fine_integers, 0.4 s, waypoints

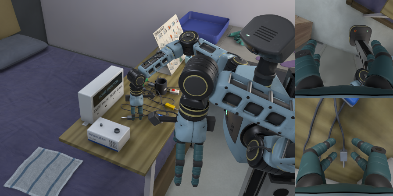R 487 -300 27, -3 -1 -100, -17 99 0, 33, tips 19 -25 131, 19 24 131, -19 24 131, -19 -24 131. L 322 349 437, 0 0 -100, 0 -100 0, 112, tips 19 66 131, 19 -66 131, -19 -66 131, -19 66 131. Base. Camera 404 812 932, 2 -81 -58, -100 -6 4
48746,-30008,2671,2607,-31052,57,3266,1857,-2465,13107,1857,2421,13104,-1857,2421,13104,-1857,-2420,13105,32204,34868,43671,31409,-5,-27,11170,1856,6608,13105,1857,-6610,13103,-1857,-6611,13103,-1857,6610,13103,0,0,0

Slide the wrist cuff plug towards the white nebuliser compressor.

48723,-29941,1168,2565,-31114,70,3293,1857,-2487,13111,1857,2459,13112,-1857,2459,13112,-1857,-2458,13112,32136,34880,43676,31409,-5,-13,11170,1856,6608,13105,1857,-6610,13103,-1857,-6611,13103,-1857,6610,13103,-7,-5,-1
